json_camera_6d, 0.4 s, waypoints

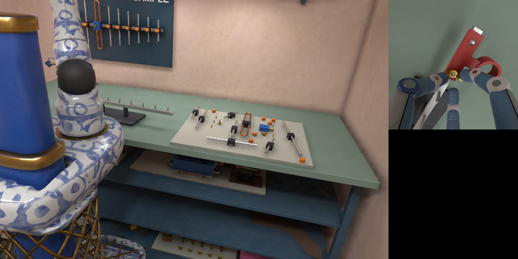R -564 -189 1303, -6 91 40, 32 -36 87, 21, tips 0 -17 146, 20 8 148, -15 9 146. Base. Camera 500, 6 -91 -41
{"arm": {"position": [-0.564, -0.189, 1.303], "rotation": [-0.945, -0.179, 0.273, 0.321, -0.364, 0.874], "gripper": 0.021, "thumb": [0.000, -0.017, 0.146], "index": [0.020, 0.008, 0.148], "middle": [-0.015, 0.009, 0.146]}, "base": [0.000, 0.000, 0.000]}

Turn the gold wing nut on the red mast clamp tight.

{"arm": {"position": [-0.565, -0.189, 1.303], "rotation": [-0.955, -0.166, 0.245, 0.291, -0.370, 0.883], "gripper": 0.020, "thumb": [0.000, -0.023, 0.147], "index": [0.004, 0.012, 0.143], "middle": [-0.017, 0.010, 0.146]}, "base": [0.000, 0.000, 0.000]}
